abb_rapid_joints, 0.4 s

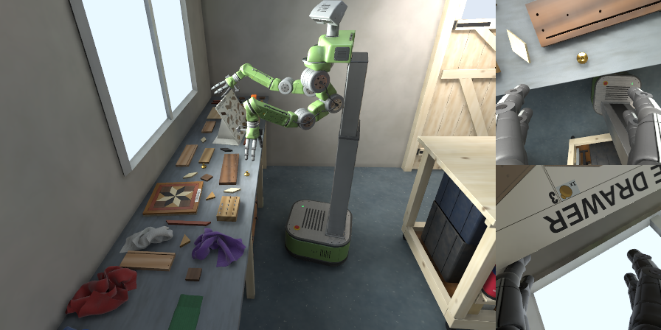R joints 5 20 57 36 48 -76 -66, 794 -153 1120, 75 35 -56, -7 89 46, 126, tips 18 -72 147, 18 74 147, -18 74 147, -18 -74 147. L joints 36 -39 92 65 106 164 160, 355 394 987, 0 0 -100, 0 -100 0, 126, tips 18 74 147, 18 -74 147, -18 -74 147, -18 74 147. Torso joints 746. Base. Camera -92 1702 1729, 30 -80 -51, -95 -32 -5
T_ROB_R: MoveAbsJ [4.9,20.3,57.3,35.9,48.5,-75.6,-65.7], vmax, fine, tool0;
T_ROB_R: g_MoveTo 126.1;
T_ROB_R: Set_thumb [18.1,-72.1,147.4];
T_ROB_R: Set_index [18.4,73.8,146.7];
T_ROB_R: Set_middle [-18.4,74.2,146.5];
T_ROB_R: Set_ring [-18.4,-73.8,146.7];
T_ROB_L: MoveAbsJ [35.8,-39.2,91.9,65.3,106.2,163.6,160.4], vmax, fine, tool0;
T_ROB_L: g_MoveTo 126.1;
T_ROB_L: Set_thumb [18.4,74.0,146.6];
T_ROB_L: Set_index [18.4,-74.1,146.5];
T_ROB_L: Set_middle [-18.4,-74.1,146.5];
T_ROB_L: Set_ring [-18.4,74.1,146.5];
Set_torso [745.7];
Set_base [0.0,0.0,0.0];

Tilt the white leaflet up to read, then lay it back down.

T_ROB_R: MoveAbsJ [16.5,23.0,61.6,32.4,53.0,-103.0,-80.4], vmax, fine, tool0;
T_ROB_R: Set_thumb [19.1,-75.7,145.9];
T_ROB_R: Set_index [18.4,73.6,146.7];
T_ROB_R: Set_middle [-18.4,73.6,146.7];
T_ROB_R: Set_ring [-18.4,-73.6,146.7];
T_ROB_L: MoveAbsJ [35.7,-39.3,91.9,65.3,106.1,163.6,160.4], vmax, fine, tool0;
